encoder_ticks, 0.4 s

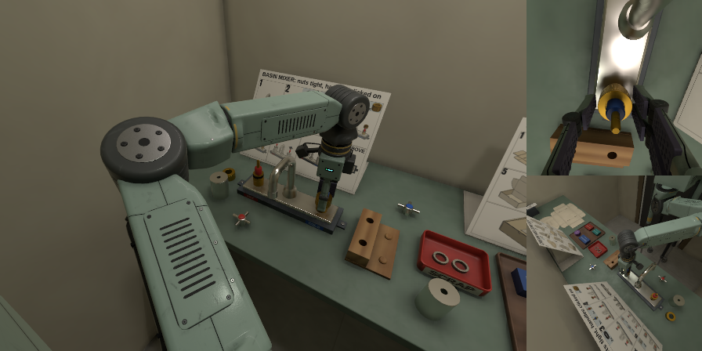R joints -70 110 89 102 70 87 -131, 699 145 75, 0 0 -100, 99 16 0, 48. Torso joints 583. Base. Head 31 40. Camera 229 44 523, 66 40 -64, 52 -86 0
1252,3305,3060,3206,2842,3036,559,48,583,0,0,2048,2402,2498

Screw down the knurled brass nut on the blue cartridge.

1252,3304,3061,3205,2842,3036,559,25,583,0,0,2048,2402,2498
